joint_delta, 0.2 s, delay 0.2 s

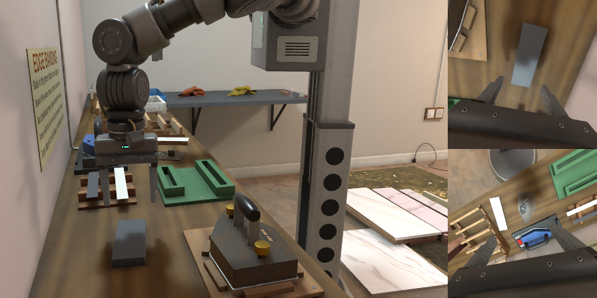R joints 137 -8 -130 104 -34 36 -158, 457 5 326, 0 0 -100, 0 100 0, 110. L joints 94 67 -122 82 -62 5 24, 453 585 80, 0 0 -100, 99 13 0, 76. Torso joints 770. Camera 314 1281 367, -6 -96 -26, -100 6 1

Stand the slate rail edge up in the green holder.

L449486500466549502490500
